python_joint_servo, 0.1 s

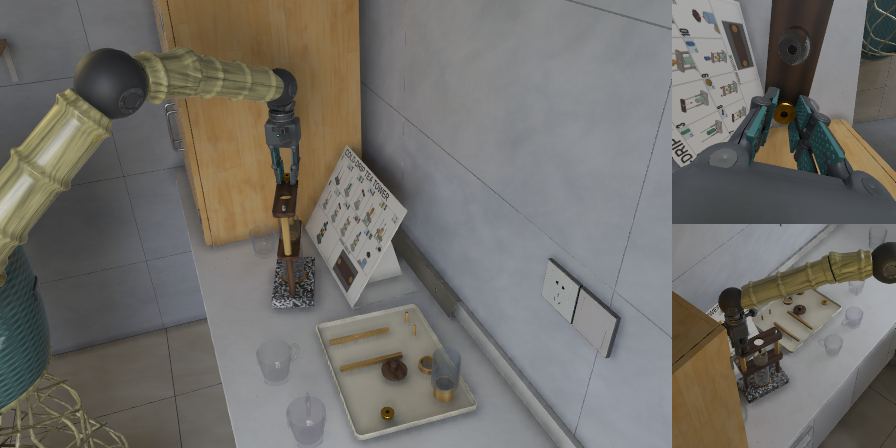R joints 134 -9 37 71 157 68 158, 808 173 1092, -1 -1 -100, -90 45 0, 24. Torso joints 593. Camera 519 -1140 1775, 25 81 -53, 94 -33 -4
arm.servo_j([2.334, -0.153, 0.654, 1.234, 2.747, 1.195, 2.762])
arm.gripper.move(0.024)
torso.move(0.593)

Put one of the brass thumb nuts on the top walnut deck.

arm.servo_j([2.337, -0.158, 0.649, 1.234, 2.749, 1.197, 2.780])
arm.gripper.move(0.036)
